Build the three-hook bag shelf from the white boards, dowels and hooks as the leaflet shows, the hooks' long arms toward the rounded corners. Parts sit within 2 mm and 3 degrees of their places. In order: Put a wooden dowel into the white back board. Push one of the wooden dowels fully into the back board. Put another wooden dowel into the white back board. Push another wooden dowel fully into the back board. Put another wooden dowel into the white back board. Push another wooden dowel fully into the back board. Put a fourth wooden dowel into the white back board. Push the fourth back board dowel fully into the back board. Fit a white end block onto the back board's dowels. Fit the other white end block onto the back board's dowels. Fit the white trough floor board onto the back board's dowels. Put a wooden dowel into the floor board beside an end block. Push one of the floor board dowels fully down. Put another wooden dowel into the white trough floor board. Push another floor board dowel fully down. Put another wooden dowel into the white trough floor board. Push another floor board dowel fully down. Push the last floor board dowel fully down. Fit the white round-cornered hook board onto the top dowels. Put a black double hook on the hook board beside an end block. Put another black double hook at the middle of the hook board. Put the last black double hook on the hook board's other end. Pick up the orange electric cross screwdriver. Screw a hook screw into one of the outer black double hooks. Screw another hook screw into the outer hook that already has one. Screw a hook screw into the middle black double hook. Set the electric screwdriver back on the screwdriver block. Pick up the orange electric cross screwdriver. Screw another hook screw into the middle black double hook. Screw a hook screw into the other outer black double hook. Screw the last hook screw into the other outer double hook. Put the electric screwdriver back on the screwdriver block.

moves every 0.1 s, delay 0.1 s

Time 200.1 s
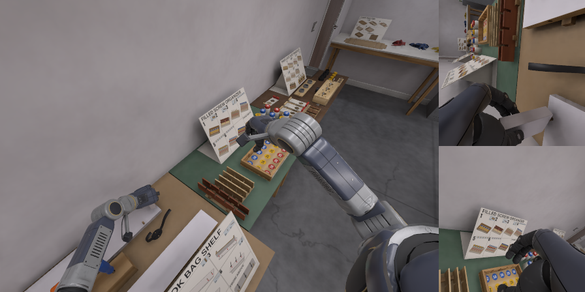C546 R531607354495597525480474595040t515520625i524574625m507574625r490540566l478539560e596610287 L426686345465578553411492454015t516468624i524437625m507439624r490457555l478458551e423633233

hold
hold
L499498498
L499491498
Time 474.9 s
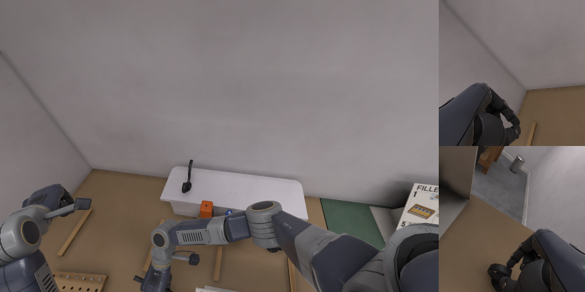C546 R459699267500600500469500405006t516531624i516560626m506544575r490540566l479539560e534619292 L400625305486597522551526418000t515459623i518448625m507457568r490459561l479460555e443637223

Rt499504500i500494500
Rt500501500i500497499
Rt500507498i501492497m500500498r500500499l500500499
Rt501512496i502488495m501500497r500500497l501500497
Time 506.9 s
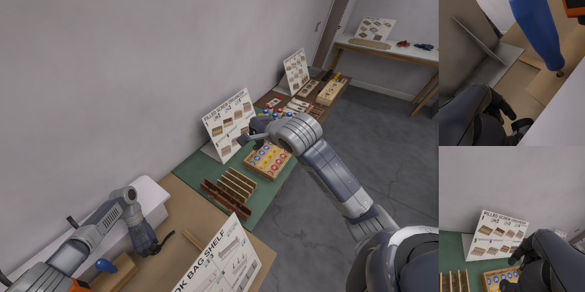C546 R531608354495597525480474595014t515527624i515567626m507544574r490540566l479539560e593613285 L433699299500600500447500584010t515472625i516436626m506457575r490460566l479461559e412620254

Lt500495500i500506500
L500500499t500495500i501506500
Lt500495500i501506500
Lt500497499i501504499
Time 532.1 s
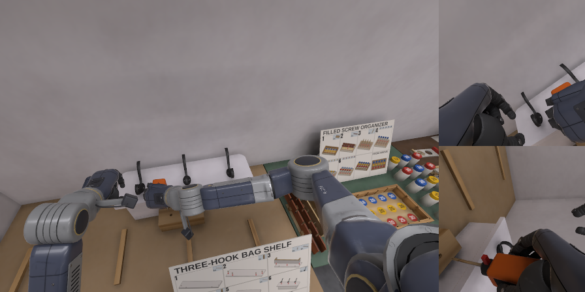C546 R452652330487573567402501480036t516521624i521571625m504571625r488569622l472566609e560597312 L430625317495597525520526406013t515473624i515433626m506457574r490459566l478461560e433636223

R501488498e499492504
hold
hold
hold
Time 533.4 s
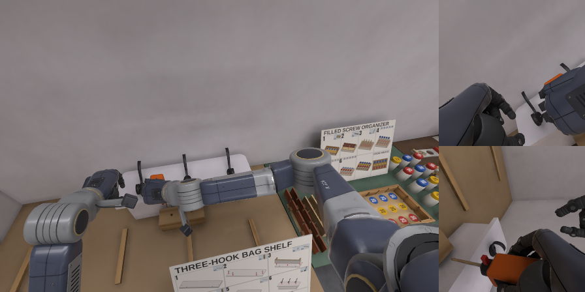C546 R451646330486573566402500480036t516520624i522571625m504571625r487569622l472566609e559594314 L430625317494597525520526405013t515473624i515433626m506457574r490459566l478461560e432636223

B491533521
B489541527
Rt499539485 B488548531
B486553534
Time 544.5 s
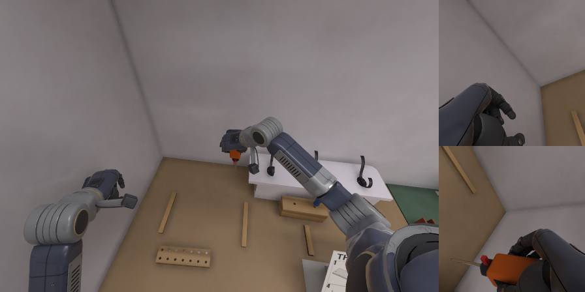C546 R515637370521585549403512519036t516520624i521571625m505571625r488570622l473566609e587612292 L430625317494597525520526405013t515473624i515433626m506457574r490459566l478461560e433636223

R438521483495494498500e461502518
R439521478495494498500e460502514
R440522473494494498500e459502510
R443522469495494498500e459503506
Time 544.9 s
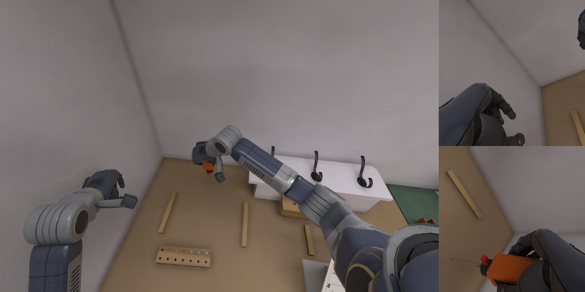C546 R488647362520588544402517510036t516520624i521571625m505571625r488570622l473566609e570613299 L430625317494597525520526405013t515473624i515433626m506457574r490459566l478461560e433636223

R446521466495493498500e460503503
R450521463495493498500e462503500
R454521461496494497500e464503497
R459520460496495497500e466503494
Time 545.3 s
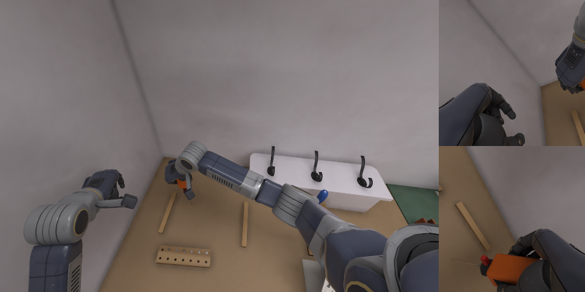C546 R465657347520590538403522498036t516520624i521571625m505571625r488570622l473566609e553614301 L430625317495597525520526405013t515473624i515433626m506457574r490459566l478461560e433636223

R463519460496494498500e470503492
R468517461496494498500e474503491
R474515463497495498500e477503491
R479513466497496499500e481502491
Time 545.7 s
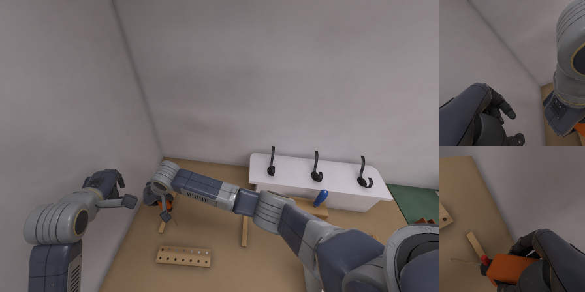C546 R450666330521592534404526489036t516520624i521571625m505571625r488570622l473566609e539615297 L430625317495597525520526405013t515473624i515433626m506457574r490459566l478461560e433636223

R483512470498496499500e484502491
R487510474498497499500e486502492
R491507479498498499500
R494504486499498500500
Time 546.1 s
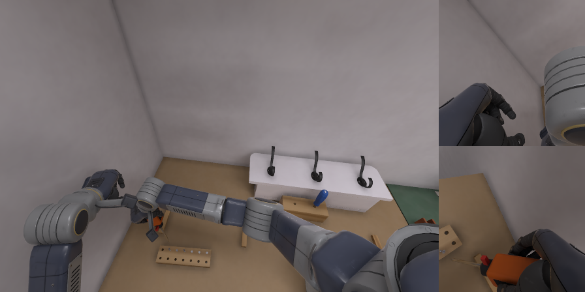C546 R442672317522592532406528483036t516520624i521571625m505571625r488570622l473566609e531617293 L430625317495597525520526406013t515473624i515433626m506457574r490459566l478461560e433636223

R497501492
R500499496 L502499499
R501498498
hold
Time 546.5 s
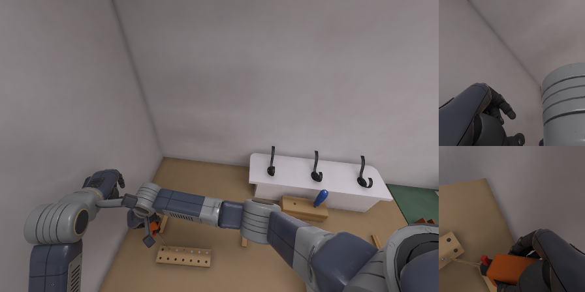C546 R441673315521592532406528482036t516520624i521571625m505571625r488570622l473566609e530617292 L430625317495597525520526405013t515473624i515433626m506457574r490459566l478461560e433636223

hold
hold
hold
R503498500
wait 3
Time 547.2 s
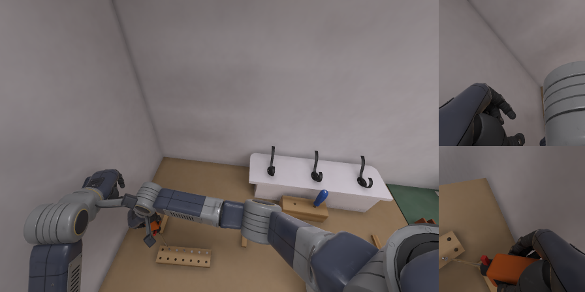C546 R441673315521592532406528482036t516520624i521571625m505571625r488570622l473566609e530617292 L430625317495597525520526406013t515473624i515433626m506457574r490459566l478461560e433636223

R502501498500500499500
R503504498499500499500
R504504498
R503503498
R502501498
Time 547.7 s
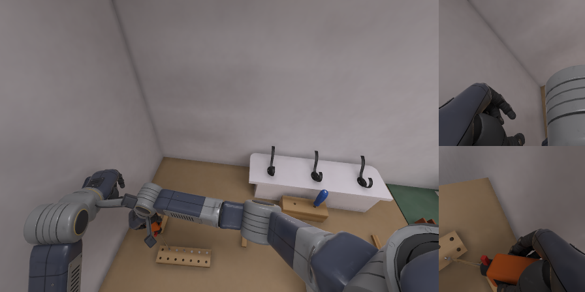C546 R442675315522592531406529481036t516520624i521571625m505571625r488570622l473566609e530617292 L430625317495597525520526406013t515473624i515433626m506457574r490459566l478461560e433636223

hold
hold
R502500498
R502501497
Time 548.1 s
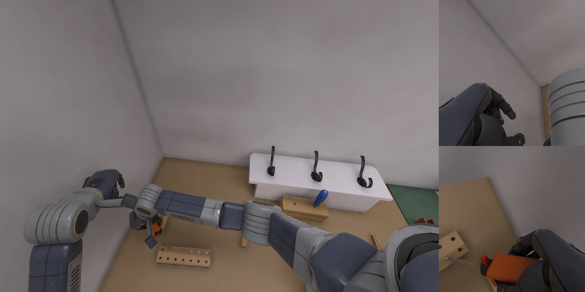C546 R442675314522593531406529481036t516520624i521571625m505571625r488570622l473566609e530618292 L430625317495597525520526406013t515473624i515433626m506457574r490459566l478461560e433636223

R502501498
R502500498
hold
R502500498
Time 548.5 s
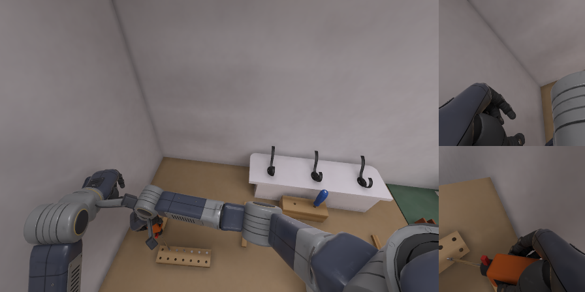C546 R442676314522593531406529481036t516520624i521571625m505571625r488570622l473566609e531618291 L430625317495597525520526406013t515473624i515433626m506457574r490459566l478461560e433636223

hold
hold
hold
hold
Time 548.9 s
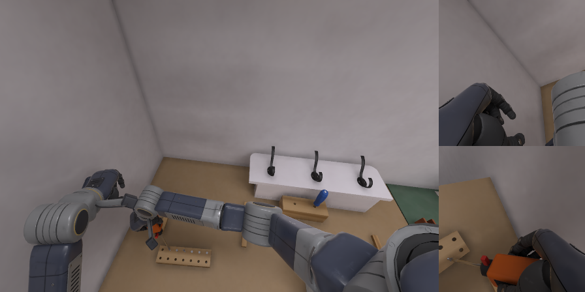C546 R442676314522592531406529481036t515520624i521571625m505571625r488570622l473566609e531618291 L430625317495597525520526406013t515473624i515433626m506457574r490459566l478461560e433636223

hold
hold
R502499499
R501498500
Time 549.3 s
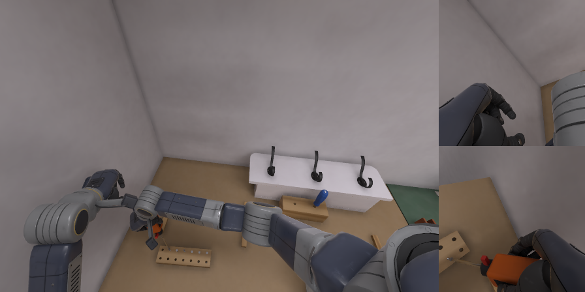C546 R442676314522592531406529481036t515520624i521571625m505571625r488570622l473566609e531618291 L430625317495597525520526406013t515473624i515433626m506457574r490459566l478461560e433636223

R500495501
R498491502
R497487504
R497487504
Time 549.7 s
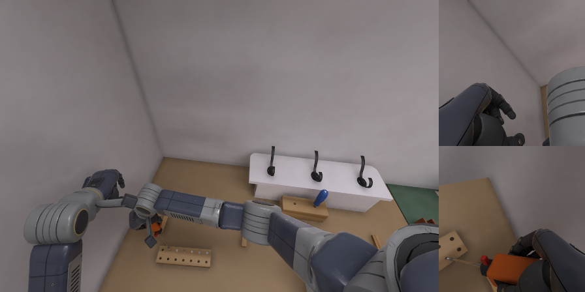C546 R442674315522593531406529481036t516520624i521571625m505571625r488570622l473566609e530617292 L430625317495597525520526406013t515473624i515433626m506457574r490459566l478461560e433636223

hold
hold
R502498499
hold
R502497500
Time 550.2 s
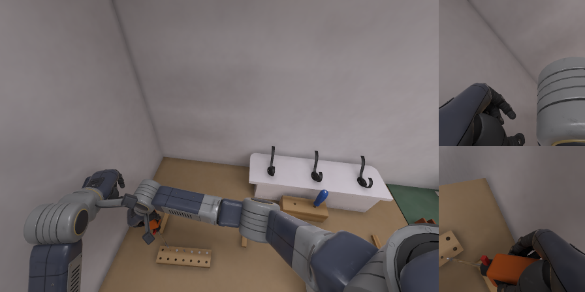C546 R441672316522593531406529481036t516520624i521571625m505571625r488570622l473566609e529616293 L430625317495597525520526406013t515473624i515433626m506457574r490459566l478461560e433636223

R507493503501502500500
R514488509502505500500
R522482515503507500500
R528476520505509500500
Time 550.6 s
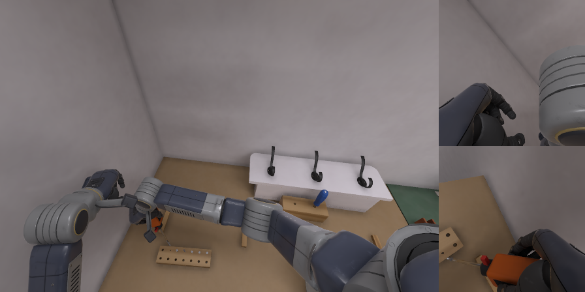C546 R444670318523592531406529485036t516520624i521571625m505571625r488570622l473566609e532617293 L430625317495597525520526406013t515473624i515433626m506457574r490459566l478461560e433636223

R532472522505511501500t503539485i499479494m499489497r500495499
R534471523505511500500
R534471524505511500500
R533471524505512500500
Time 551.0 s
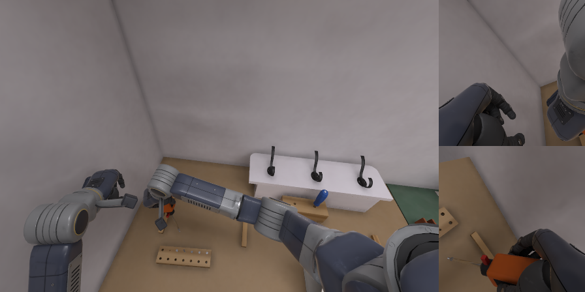C546 R456659328527590534404529501036t516521624i521571625m504571626r488570622l473566609e541619294 L430625317495597525520526405013t515473624i515433626m506457574r490459566l478461560e433636223

R533471524505512500500
R533471524505511499500
R534471524505511499500
R534471524505511500500
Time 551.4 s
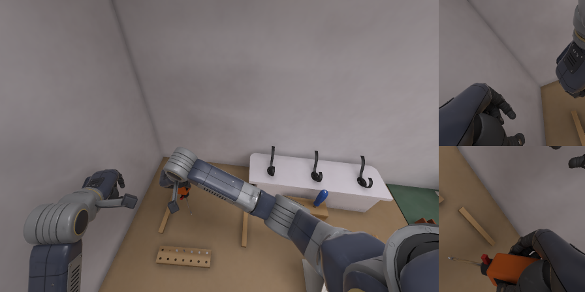C546 R471647339533588535406528520036t517521624i521572625m504571626r488570622l473566609e548619296 L430625317495597525520526406013t515473624i515433626m506457574r490459566l478461560e433636223

R533471524505512500500t501538486i500477493e513492509
R532471524505512500500
R528474521505510500500
R524479516504508500500
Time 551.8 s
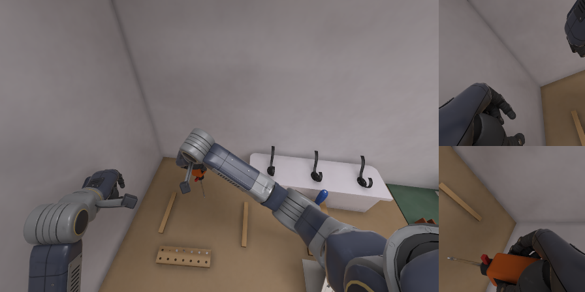C546 R485634350539585535411525538036t517521624i522572625m504571626r488570622l473566609e553616299 L430625317495597525520526406013t515473624i515433626m506457574r490459566l478461560e433636223

R517485511503505500500
R510490506502503499500
R505495502501502499500t500538486
hold
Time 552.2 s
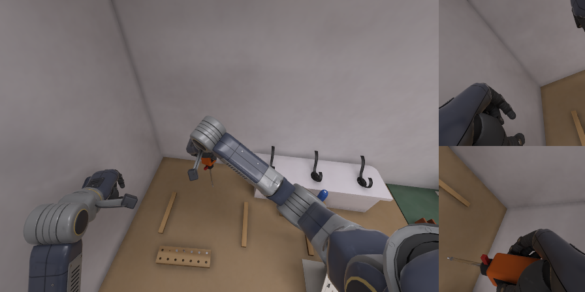C546 R493628356542584535415523547036t517521624i522572625m504571626r488570622l473566609e556614300 L430625317495597525520526405013t515473624i515433626m506457574r490459566l478461560e433636223

hold
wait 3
R499499498
hold
hold
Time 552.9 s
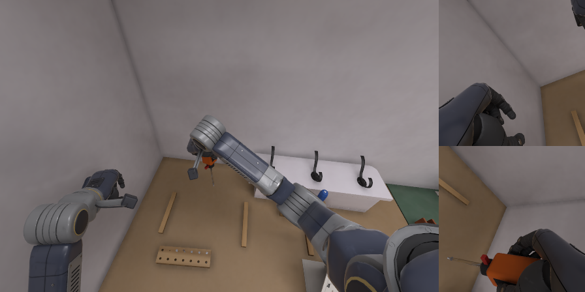C546 R493628356543583535415523548036t517521624i522572625m504571626r488570622l473566609e556614301 L430625317495597525520526405013t515473624i515433626m506457574r490459566l478461560e433636223

hold
Rt499538486 B496498500
B486492500
B472485499
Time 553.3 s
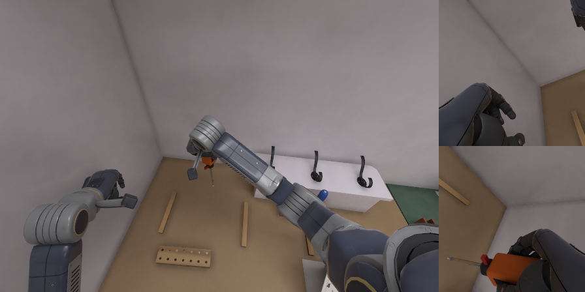C546 R493628356543583535415524548036t517521624i522572625m504571626r488570622l473566609e556614300 L430625317495597525520525405013t515473624i515433626m506457574r490459566l478461560e433636222

B463481499
B462481499
B470484499
B484491499
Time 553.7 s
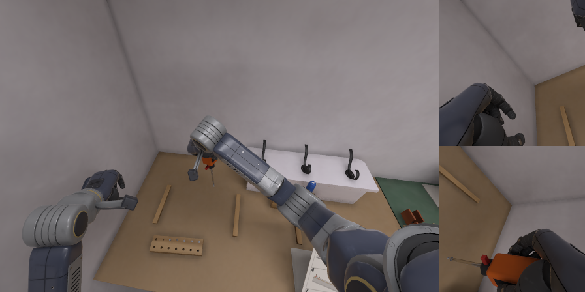C546 R494627355543583535415523548036t516521624i522571625m504571626r488570622l473566609e556615300 L431624316494597525520526406013t515473624i515433626m506457574r490459566l478461560e434636222

hold
hold
hold
R500498498
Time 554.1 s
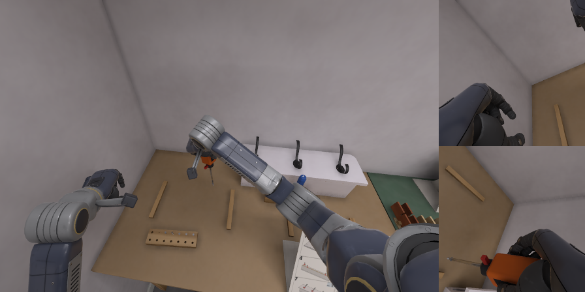C546 R492628357543583535415523548036t516521624i523571625m504571626r488570622l473566609e554614302 L430625318494597525520526406013t515473624i515433626m506457574r490459566l478461560e431636224

hold
hold
hold
hold
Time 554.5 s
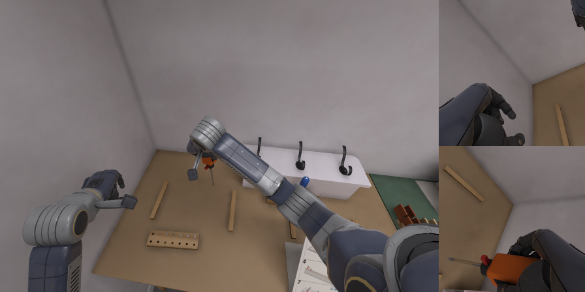C546 R493627356543583535415523548036t516521624i523571625m504571626r488570622l473566609e556614301 L430625316495597525520526406013t515473624i515433626m506457574r490459566l478461560e434636223

hold
R507502508501501500500 L498501501
R519502512503501501500
R532503518505502502500
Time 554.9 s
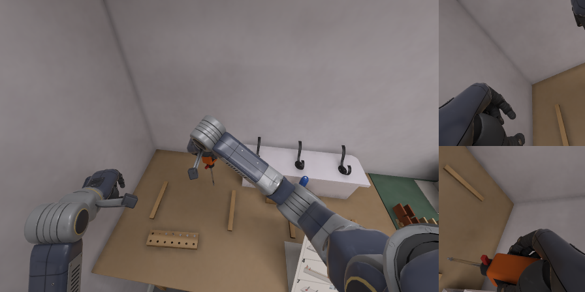C546 R495628357543583535416523548036t516521624i523571625m504571626r488570622l473566609e557615300 L430625317495597525520525405013t515473624i515433626m506457574r490459566l478461560e433636222

R541504524506502502500
R544506528506502502500
R544507531506502502500
R543508531506503502500
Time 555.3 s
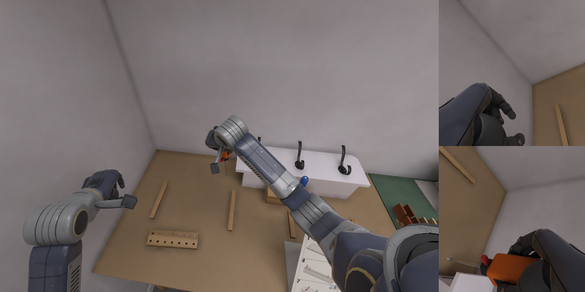C546 R510631369542581540416517552036t516521624i523571625m504571626r488570622l473566609e565618295 L430625317494597525520526406013t515473624i515433626m506457574r490459566l478461560e433636223

R543507531506503502500
R543507530506502502500e517501492
R543506529506502502500e516499494
R540505527506503502500e512498496
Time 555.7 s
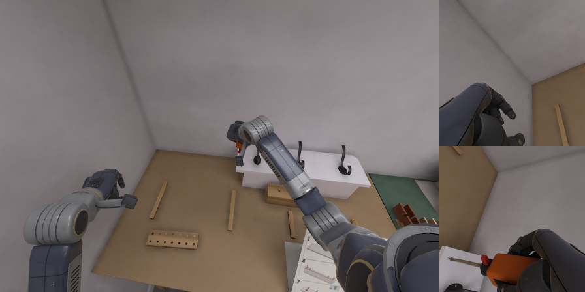C546 R529635383541579546418510557036t516521624i523571625m504571626r488570622l473566609e573620290 L430625317495597525520526405013t515473624i515433626m506457574r490459566l478461560e433636223

R535505523506502502500
R525503517504501501500t498538486i498477493r501494499l500499500
R515501510502501501500
R505499503
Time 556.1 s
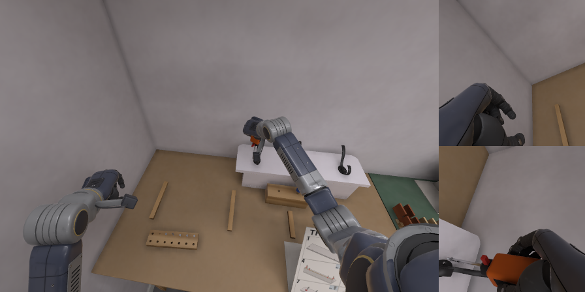C546 R544638394540577550420503559036t516521624i522571625m504571626r488570622l473566609e577620289 L430625317494597525520526406013t515473624i515433626m506457574r490459566l478461560e433636223

R501499499
R499498498501500500500
hold
hold
